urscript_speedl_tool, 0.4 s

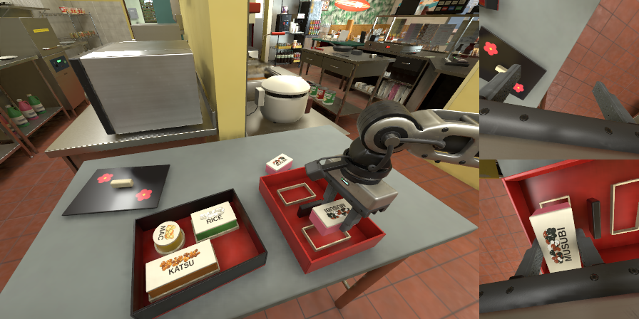R 207 332 230, 0 100 0, -32 0 95, 48. L -449 179 190, 0 100 0, -86 0 -52, 110. Base. Camera 430, 0 62 78, 100 0 0

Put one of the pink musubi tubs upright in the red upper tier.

speedl(in_tool([-0.007, 0.001, 0.116, 0.00, -0.02, 0.01]), a=5) # right
rq_move(154) # right
speedl(in_tool([0.000, 0.000, 0.000, 0.00, 0.00, 0.00]), a=5) # left
rq_move(0) # left
set_base([0.000, 0.000, 0.000])
